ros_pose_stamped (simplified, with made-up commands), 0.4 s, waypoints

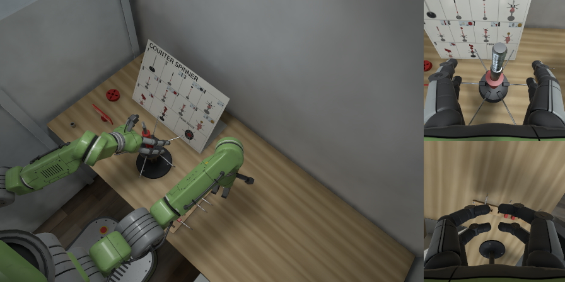R 529 -340 987, 1 -8 -100, -98 -17 0, 11, tips 18 -14 131, 18 14 131, -18 14 130, -18 -14 130. L 504 -34 1072, 71 -9 -70, -13 -99 0, 126, tips 18 75 146, 18 -74 147, -18 -73 147, -18 73 147. Base. Camera 224 -389 1938, 40 17 -90, 54 -84 8
right_pose: {position: {x: 0.5290, y: -0.3395, z: 0.9873}, orientation: {x: 0.765, y: -0.642, z: 0.031, w: 0.029}}
right_gripper: {position: 0.0115}
right_thumb: {thumb_x: 0.0179, thumb_y: -0.0135, thumb_z: 0.1308}
right_index: {index_x: 0.0184, index_y: 0.0140, index_z: 0.1308}
right_middle: {middle_x: -0.0184, middle_y: 0.0140, middle_z: 0.1303}
right_ring: {ring_x: -0.0184, ring_y: -0.0138, ring_z: 0.1304}
left_pose: {position: {x: 0.5038, y: -0.0339, z: 1.0721}, orientation: {x: 0.921, y: -0.058, z: 0.385, w: 0.026}}
left_gripper: {position: 0.1261}
left_thumb: {thumb_x: 0.0184, thumb_y: 0.0747, thumb_z: 0.1465}
left_index: {index_x: 0.0184, index_y: -0.0737, index_z: 0.1470}
left_middle: {middle_x: -0.0184, middle_y: -0.0732, middle_z: 0.1470}
left_ring: {ring_x: -0.0184, ring_y: 0.0734, ring_z: 0.1468}
base: {forward: 0.0000, left: 0.0000, turn_left: 0.000}

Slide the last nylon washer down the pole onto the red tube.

right_pose: {position: {x: 0.5290, y: -0.3394, z: 0.9874}, orientation: {x: 0.765, y: -0.642, z: 0.031, w: 0.029}}
right_gripper: {position: 0.0110}
right_index: {index_x: 0.0184, index_y: 0.0138, index_z: 0.1300}
right_middle: {middle_x: -0.0184, middle_y: 0.0141, middle_z: 0.1302}
right_ring: {ring_x: -0.0184, ring_y: -0.0139, ring_z: 0.1303}
left_pose: {position: {x: 0.4838, y: -0.0315, z: 1.0775}, orientation: {x: 0.922, y: -0.057, z: 0.383, w: 0.025}}
left_gripper: {position: 0.1029}
left_thumb: {thumb_x: 0.0184, thumb_y: 0.0580, thumb_z: 0.1460}
left_index: {index_x: 0.0184, index_y: -0.0583, index_z: 0.1464}
left_middle: {middle_x: -0.0184, middle_y: -0.0581, middle_z: 0.1464}
left_ring: {ring_x: -0.0184, ring_y: 0.0582, ring_z: 0.1463}
base: {forward: -0.0006, left: 0.0008, turn_left: 0.000}
